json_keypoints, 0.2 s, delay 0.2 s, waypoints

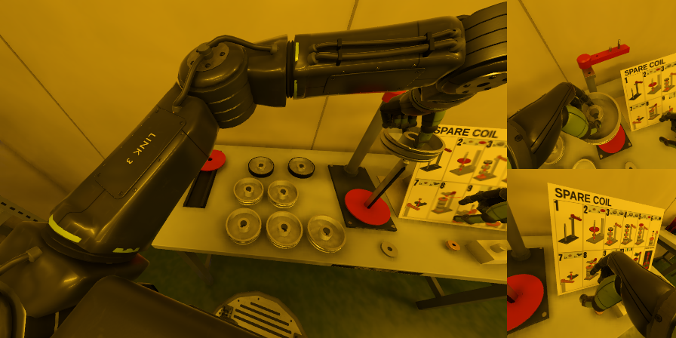R 477 -423 135, 27 31 -91, 88 -47 10, 29, tips 15 16 124, 15 77 126, 6 43 74, -10 41 66, -22 40 59. L 497 -217 303, 8 -40 -91, -98 -21 0, 16, tips 16 -27 124, 16 -71 125, 7 -45 63, -10 -43 56, -22 -42 51. Base. Head 17 45. Camera 99 21 517, 67 21 -71, 30 -95 0
{"right": {"points": [444.9, -459.6, 244.1, 455.7, -411.4, 132.1, 498.6, -434.4, 137.0], "thumb": [15.0, 16.3, 124.5], "index": [14.9, 77.1, 125.6], "middle": [6.5, 43.3, 74.0], "ring": [-9.8, 40.6, 66.4], "little": [-21.8, 39.5, 59.1]}, "left": {"points": [486.6, -168.7, 412.4, 479.0, -220.8, 303.1, 514.4, -213.3, 303.1], "thumb": [15.9, -26.6, 124.2], "index": [16.3, -70.8, 125.3], "middle": [6.5, -44.7, 62.8], "ring": [-9.8, -43.0, 55.9], "little": [-21.8, -41.7, 50.8]}, "base": [0.0, 0.0, 0.000], "head": [0.302, 0.792]}

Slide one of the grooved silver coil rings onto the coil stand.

{"right": {"points": [445.4, -460.1, 243.9, 455.0, -411.2, 132.0, 498.2, -434.5, 136.4], "thumb": [15.3, 16.2, 124.4], "index": [14.9, 77.0, 125.6], "middle": [6.5, 43.4, 73.2], "ring": [-9.8, 40.6, 66.6], "little": [-21.4, 39.5, 58.2]}, "left": {"points": [495.0, -195.9, 381.8, 494.8, -247.9, 273.1, 516.3, -243.4, 273.1], "thumb": [18.6, -47.5, 118.1], "index": [18.4, -49.9, 119.2], "middle": [6.5, -44.7, 62.7], "ring": [-10.0, -42.8, 55.8], "little": [-20.6, -40.0, 52.2]}, "base": [0.1, -0.3, 0.000]}
